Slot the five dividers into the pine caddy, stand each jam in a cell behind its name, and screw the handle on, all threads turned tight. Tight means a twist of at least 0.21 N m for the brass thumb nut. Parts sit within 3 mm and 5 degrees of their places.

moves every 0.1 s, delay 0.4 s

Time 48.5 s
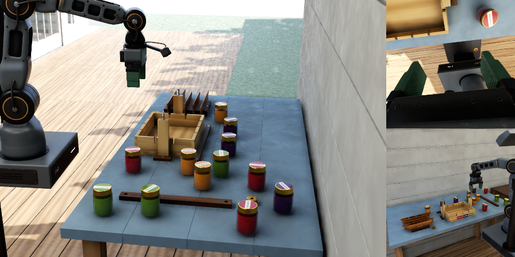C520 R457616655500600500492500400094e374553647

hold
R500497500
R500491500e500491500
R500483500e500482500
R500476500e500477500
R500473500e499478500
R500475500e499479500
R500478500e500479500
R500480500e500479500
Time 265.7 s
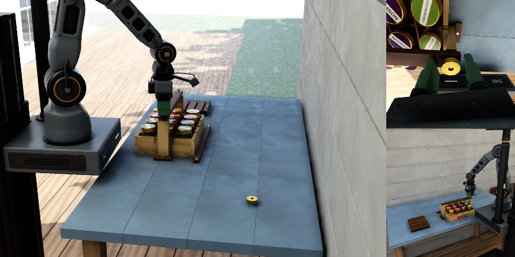C520 R479637652500600500512500401044e418533630

R533508460500481500500
R533511460499481500500
R533513460499481500500
R533514460499480500500
R533514460500480499500
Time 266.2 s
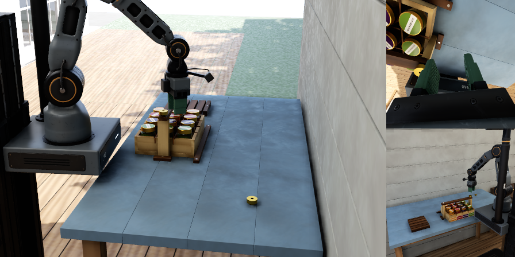C520 R493635634500600501542501409044e426534628

R532515460500481499500
R532515461499481500500
R533516461499480500500
R533517461500480499500
R532518461500481499500
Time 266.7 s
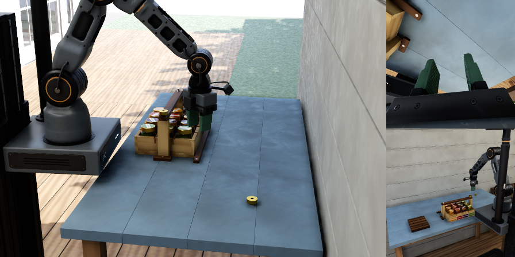C520 R510641613500600501570501429044e443541622

R532519461499481499500
R532520462499481499500
R531523463500480500500
R530526464500480500500
R528530467500481499500
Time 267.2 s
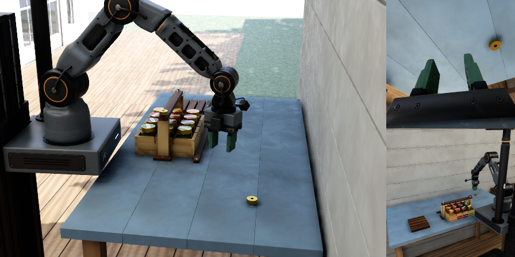C520 R527650593500600500590501457044e459554612

R524533472499482499500
R516532481499485499500
R509527490500489499500
R504516496500494499500
hold
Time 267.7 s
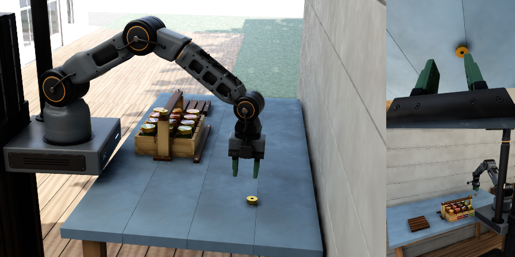C520 R541663575499600500599501490044e472574601

hold
hold
R500504500
R501508500
R501511500
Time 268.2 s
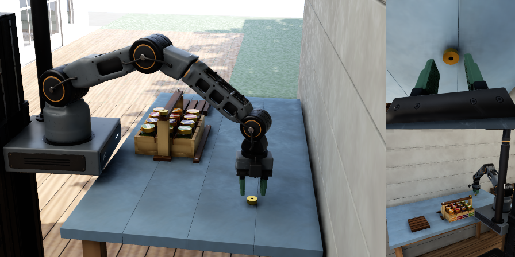C520 R544670572500600500600500500044e474581599

R500512500
R500514500
R500514499
R500510500
hold
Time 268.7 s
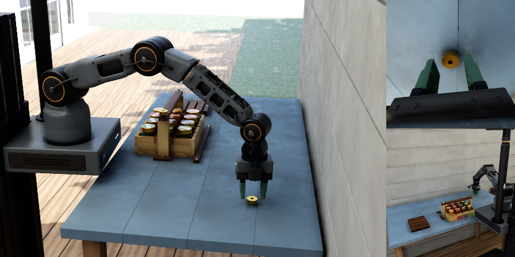C520 R544674572500600500600500500044e475583599

hold
R500499500500500500476
hold
hold
hold
hold
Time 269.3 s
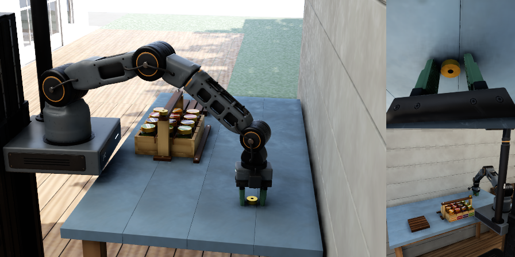C520 R544678572500600500600500500044e476586599

hold
hold
hold
hold
hold
R498490503500498500500
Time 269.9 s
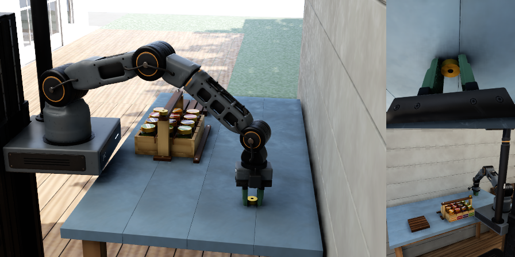C520 R544678572500600500600500500028e476586599

R496481509500495500500
R492475524500489500500
R486478538500484500500
R483479546500481500500
R482481548500480501500
R482482549500479501500
R482484549500479501500
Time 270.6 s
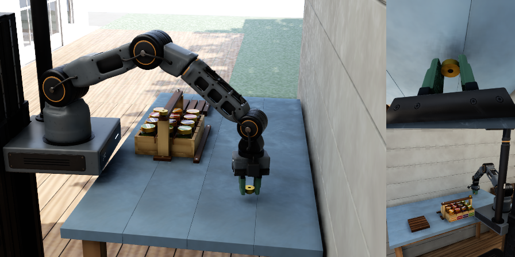C520 R540670581500600500599500514028e473574604

R482484548500480500500
R481484549501480500500
R482484549501480500500
R482485549500480501500
R482486549500480501500
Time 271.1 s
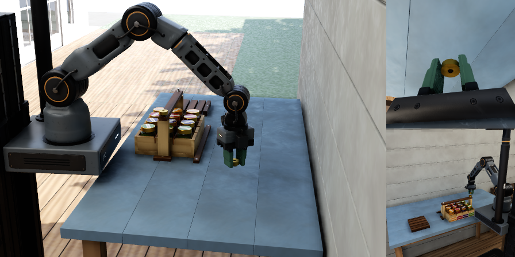C520 R531661607500600499587500549028e465559617

R481486549501479501500
R481485549501479500500
R482485549500480500500
R482486550500480500500
R482486550501480501500
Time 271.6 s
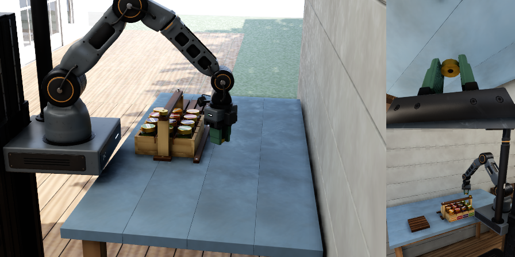C520 R522653632500600499564500577028e457550629

R482486550501480501500
R482486550500480500500
R482486549500480500500
R482486549501480500500
R482487550501480500500
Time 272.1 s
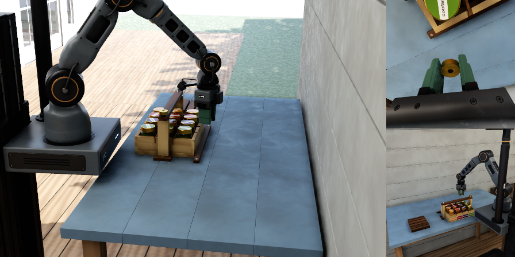C520 R512646658500600500532500595028e448545639

R482488550500480501500
R482488550500479501500
R482489550501479500500
R481490550501480500500
R481491550501480500500
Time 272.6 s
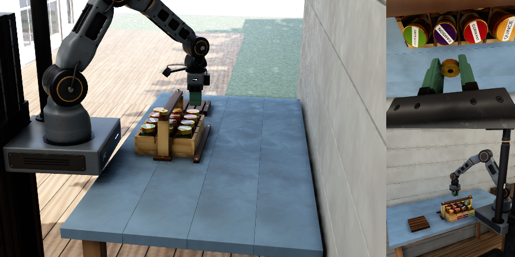C520 R502639684500600499496501600028e442543647

R481493550500480501500
R482497547500481501500
R486504538501485500500
R491509526501488500500
R495507513
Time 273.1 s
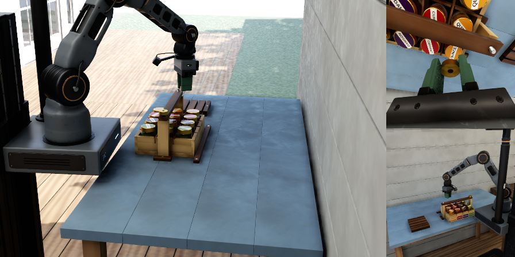C520 R493634710500600499460501592028e439546657

R499502505500498500500
R500499500
hold
hold
R500500500
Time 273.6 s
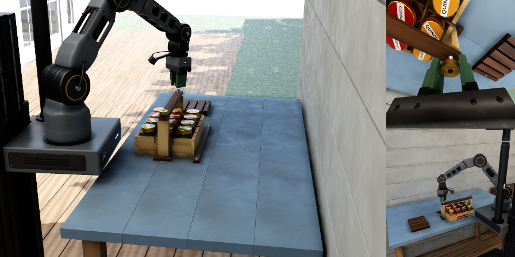C520 R488636722500600500445500583028e439550664

hold
R500501500
R501503500
R501504500
R501504500
R500505500
R500505500
R500503500
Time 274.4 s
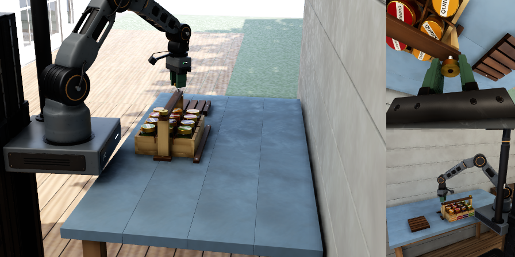C520 R489637722500600500445500583028e440550665

hold
hold
R500502500
R500504500500504500500
R500504500500523500500
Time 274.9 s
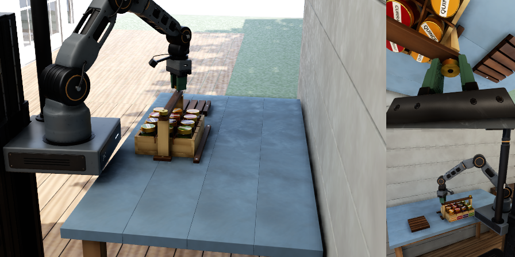C520 R489639722500600500445500583028e440551665

R500502499500544500500
R500502500500555500504
R500502500500557500500
R500502500500558500500
R500502501500558500500
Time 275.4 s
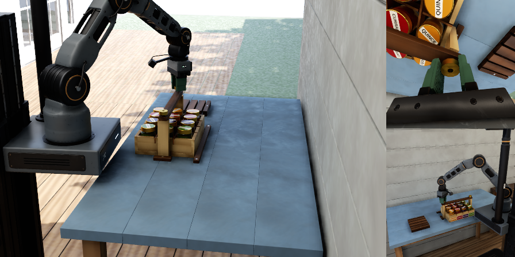C520 R489640722500600500473500596028e440551665

R500502501500558500500
R500502501500558500500
R500502502500558500500
R500502502500558500500
R500502502500558500500
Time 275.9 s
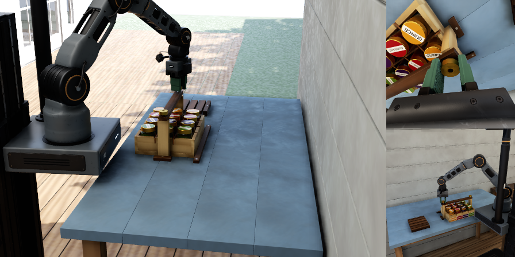C520 R489640721500600500568500573028e440551665

R501502502500558500500
R501502502500558500500
R502502502501558500500
R502502502501558500500
R502502502500558500500
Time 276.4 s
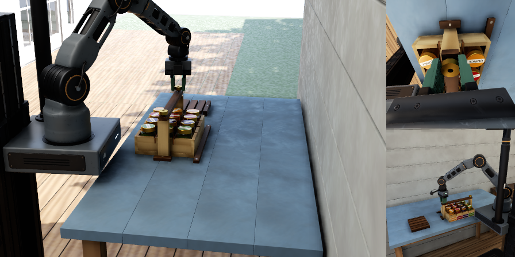C520 R488640721500600499598500479028e440551665

R502502502500558500500
R502502502500558499500
R502502502500558499500
R502502501500558500500
R502502501500558500500
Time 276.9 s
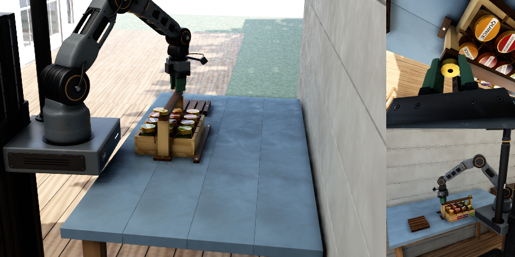C520 R488640722500600500532500405028e440551665

R502502501500558499500
R502502501500558499500
R502502500500558500500
R502502500500558500500
R502502500500558500500
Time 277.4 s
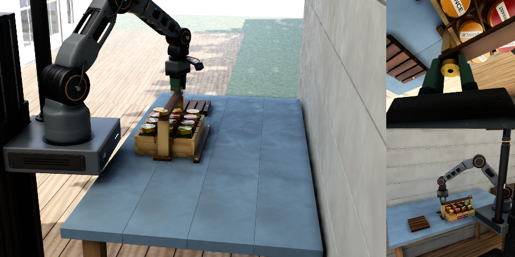C520 R488640722500600500435500424028e440551665

R502502500500558500500
R501502500500555500510
R501502500500537500509
R501502500500512500500
R501501500500481500500
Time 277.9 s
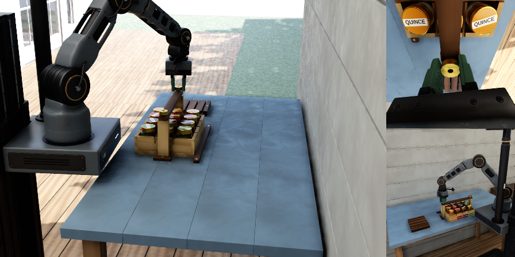C520 R489640722500600500401500516028e441551665

R500499500500456500500
R500500499500444500500
R500500500500442500500
R500500500500442500500
R500500500500442500500
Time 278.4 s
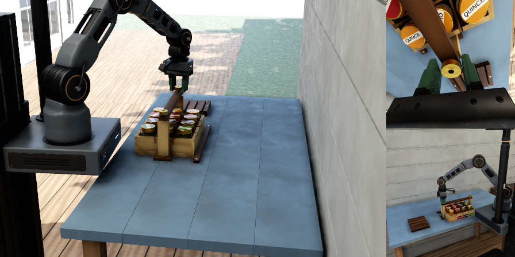C520 R489640722500600500402500518037e441551665

R500500500500442500500
R500500500501442500500
R500499500501442500500
R500499499500442500500
R500500499500442500500
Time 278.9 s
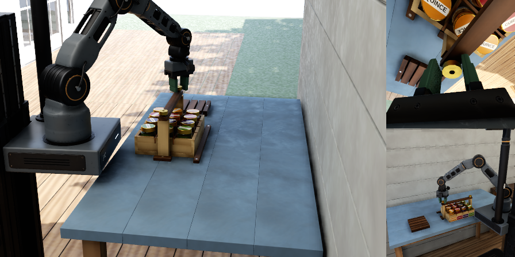C520 R489641722500600499435500424037e441551666

R500500500500442500500
R500500500500442500500
R500500500500442500500
R500500500500442500500
R500500500500442500500
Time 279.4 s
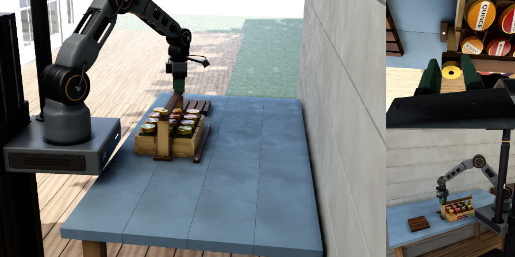C520 R489640722500600500533500405037e441551665

R500500500500442500500
R500500500500442500500
R500499500500442500500
R500499500500442500500
R500500500500442500500
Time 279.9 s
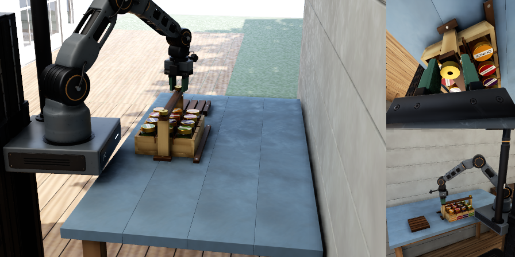C520 R489640722500600500598500481037e441551666

R500500500500442500500
R500500500500442500500
R500500500500442500500
R500500499501442500500
R500500499501441500500
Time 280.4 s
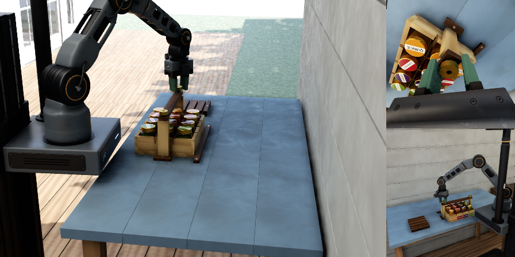C520 R489640722500600500566500575037e441551666

R500499500500442500500
R500499500500446500500
R500500500500465500500
R500500499500486500500
hold
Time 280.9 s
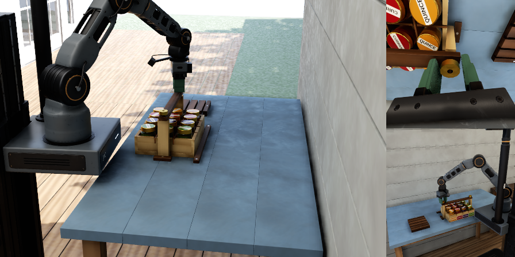C520 R489640722500600500468500595037e441551665

R500500500500500500486
hold
hold
hold
R500500500
hold
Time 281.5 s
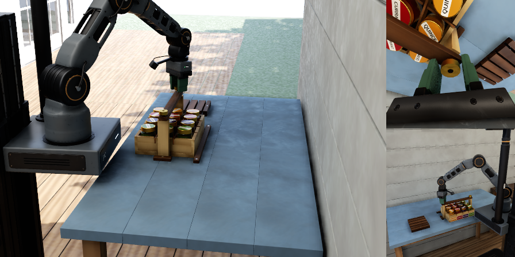C520 R489640722500600500440500580037e441551665

R500500500500500500492
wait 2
R500500500500523500500
R500500500500547500500
R500500499500557500500
R500500500500558500500
R500500500500558500500
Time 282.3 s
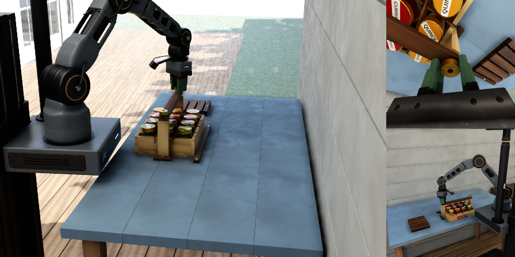C520 R489640722500600500450500587029e441551665

R499500500500558500500
R499500500500558500500
R499500500500558500500
R500500501500557500500
R500500501500558500500
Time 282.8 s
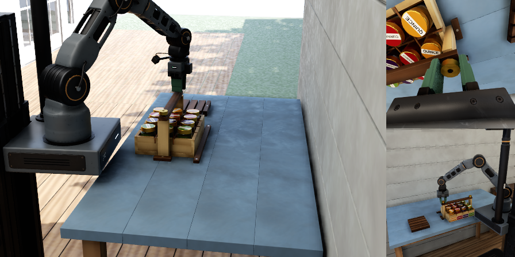C520 R489640722500600500549500587029e440551665

R500500501500558500500
R500500501500558500500
R500500502500558500500
R500500502500558500500
R500500502500558500500
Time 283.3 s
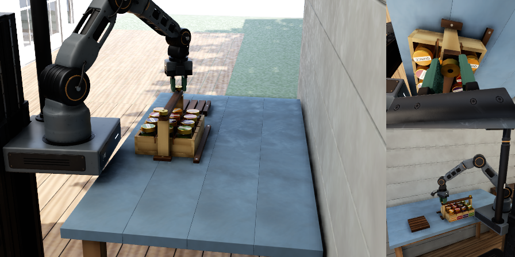C520 R489640721500600500600500502029e440551665

R500500501500558500500
R500500501500558500500
R500500501500558500500
R500500501500558500500
R500500501500558500504
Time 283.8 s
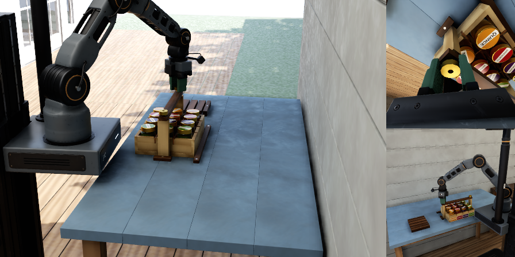C520 R488640722500600499552499414029e440551665

R500500501500558500500
R500500501500558499500
R501500501500558499500
R501500501500558500504
R501500501500558500500
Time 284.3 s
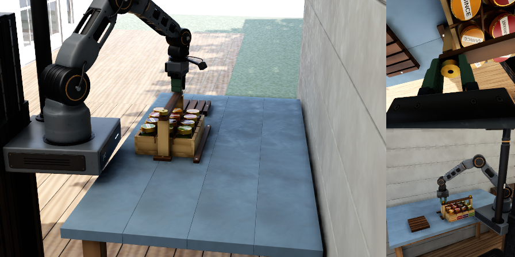C520 R488640722500600500453499412029e441551665

R501500501500558500500
R501500501500557500500
R501500501500554499510
R501500501500536499509
R501500501500512500500
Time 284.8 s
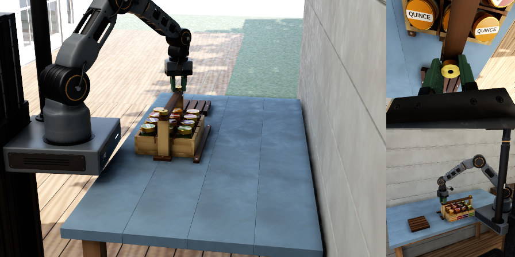C520 R489641722500600500400500496028e441551665

R500500500500481500500
R500500500500456500500
R500500500500444500500
R500500500500442500500
R500500499500442500500
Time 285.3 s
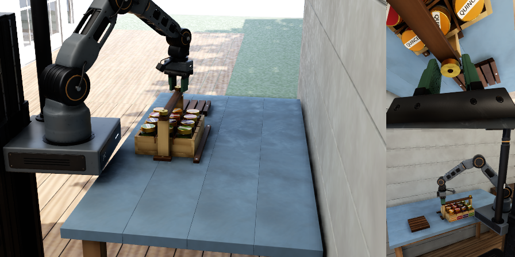C520 R489641722500600500407500537037e441551666

R500499499500442500500
R500500500500442500500
R500500500500442501500
R500500500500442501500
R500500500500442500500
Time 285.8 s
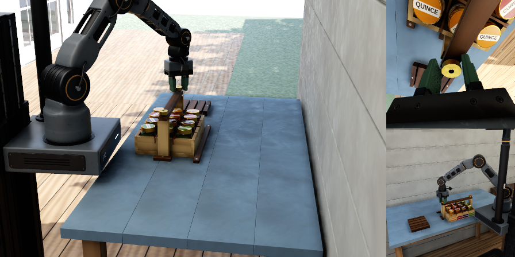C520 R489641722500600500420500440037e441551666

R500500500501442500500
R500499500500442500500
R500499499500442500500
R500500500500442500500
R500500500500442500500
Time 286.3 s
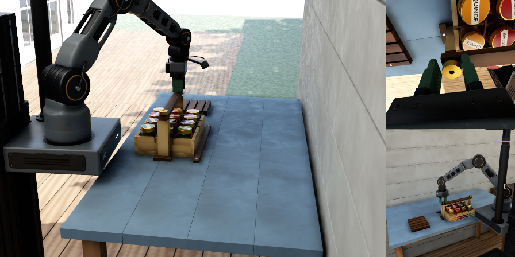C520 R489641722500600500512500401037e441551666

R500500500500442500500
R499500499500442500500
R500500499500442500500
R500499500500442500500
R500499500500442500500
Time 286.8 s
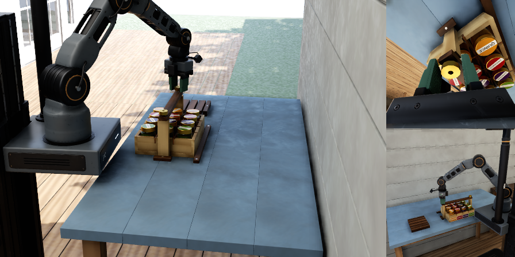C520 R489640722500600500592500461037e441551665

R500500500500442500500
R500500500500442500500
R500500500500442500500
R500500500500442500500
R500500499500442500500
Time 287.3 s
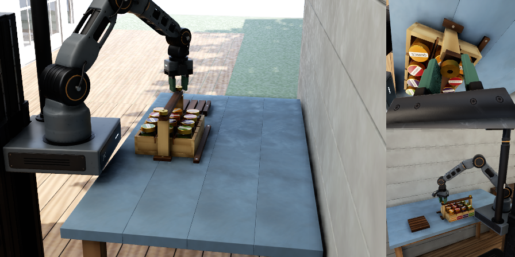C520 R489640722500600500580500560037e440551665

R500500499500442500500
R500499500500442500500
R500499500500446500500
R500500500500465500500
hold
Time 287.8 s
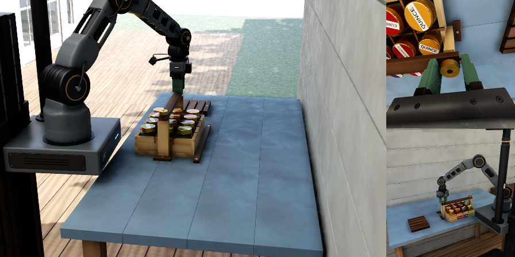C520 R489640722500600500488500599037e440551665

hold
R500500500500500501486
hold
hold
hold
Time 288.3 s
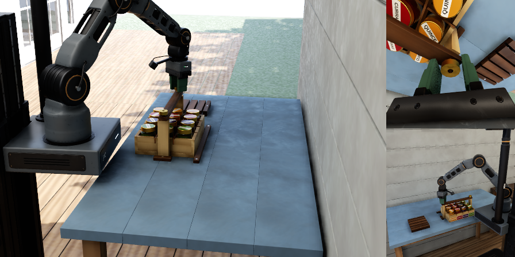C520 R489640722501600500441501581037e440551665

hold
hold
hold
R500500500500500500492
hold
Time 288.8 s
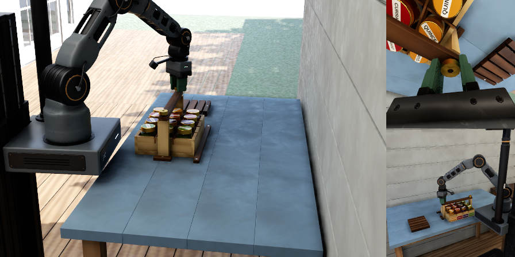C520 R489640722500600500441500581029e441551665

hold
R500500500500523499500
R500500500500546499500
R500500500500558500500
R500500500500558500500
R499500500500558500500
R499500500500558500500
R499500500500558500500
R499500500500557500500
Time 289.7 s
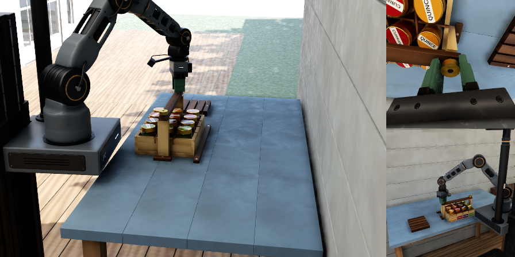C520 R489640722500600500500500600029e440551665

R500500501500557500500
R500500501500558500500
R500500501500558500500
R500500501500558500500
R500500501500558500500
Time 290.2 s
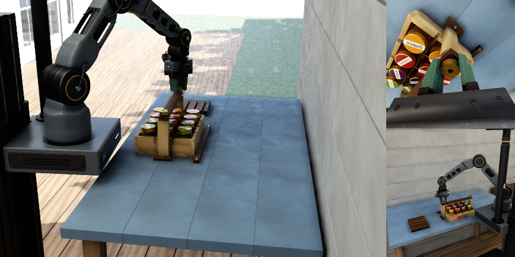C520 R489640722500600500586500551029e440551665

R500500501500558500500
R500500501500558500500
R500500501500558500500
R501500501500558500500
R501500501500558500500
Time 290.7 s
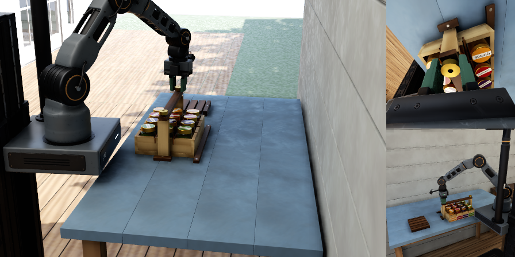C520 R488640722500600500587500452029e440551665

R501500501500558500500
R501500501500558499500
R501500501500558499500
R501500501500558500500
R501500501500558500500
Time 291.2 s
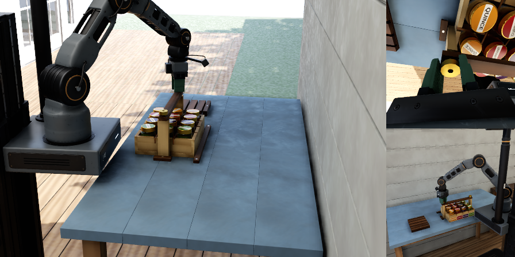C520 R488640722500600500503500400029e440551665

R501500500500558500500
R501500500500558500500
R501500500500558500500
R501500500500558500500
R500500500500555500510
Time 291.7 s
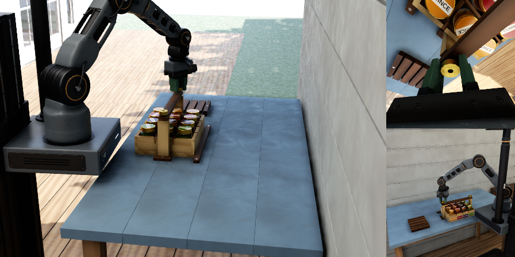C520 R488641722500600500415500447029e441551665

R500500500500536500507
R500500500500512500500
R500500500500480500500
R500500500500456500500
R500500500500444500500
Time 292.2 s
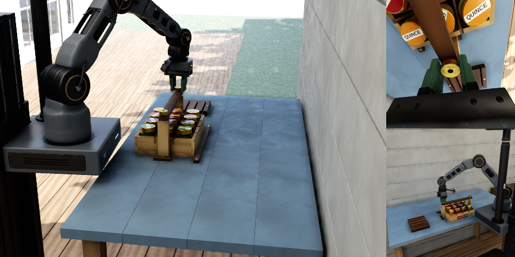C520 R489641722500600500410500543029e441551665

R500500500500442500500
R500500500500442500500
R500500500500442500500
R500500499500442500500
R500500499500442500500
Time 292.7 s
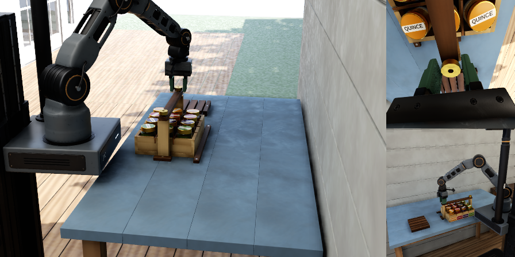C520 R489641722500600500401500488036e441551665

R500500500500442500500
R500500500500442500500
R500500500500442500500
R500499500500442500500
R500499500500442500500
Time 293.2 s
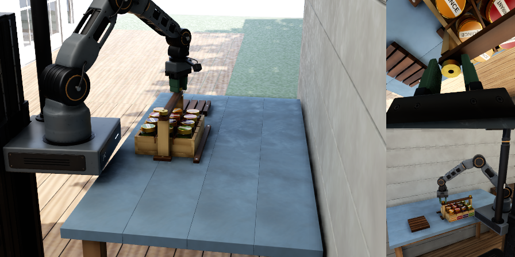C520 R489641722500600500461500408036e440551665

R500500500500442501500
R500500500500442501500
R500500500500442500500
R500500500501442500500
R500500499500442500500
